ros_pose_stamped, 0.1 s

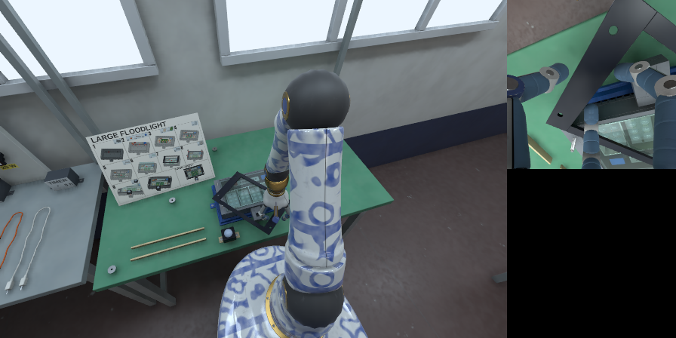R 366 -66 869, -5 -5 -100, 78 62 -7, 55, tips 0 -35 146, 31 18 147, -31 18 147. Base. Camera 14 129 1605, 61 -19 -77, -29 -96 0
pose: {position: {x: 0.3662, y: -0.0664, z: 0.8689}, orientation: {x: -0.433, y: -0.901, z: 0.033, w: 0.012}}
gripper: {position: 0.0549}
thumb: {thumb_x: 0.0000, thumb_y: -0.0354, thumb_z: 0.1464}
index: {index_x: 0.0308, index_y: 0.0176, index_z: 0.1466}
middle: {middle_x: -0.0309, middle_y: 0.0176, middle_z: 0.1466}
base: {forward: 0.0000, left: 0.0000, turn_left: 0.000}

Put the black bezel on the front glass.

pose: {position: {x: 0.3652, y: -0.0655, z: 0.8667}, orientation: {x: -0.433, y: -0.900, z: 0.051, w: 0.018}}
gripper: {position: 0.0548}
index: {index_x: 0.0307, index_y: 0.0175, index_z: 0.1467}
middle: {middle_x: -0.0307, middle_y: 0.0176, middle_z: 0.1467}
base: {forward: 0.0001, left: -0.0001, turn_left: 0.000}
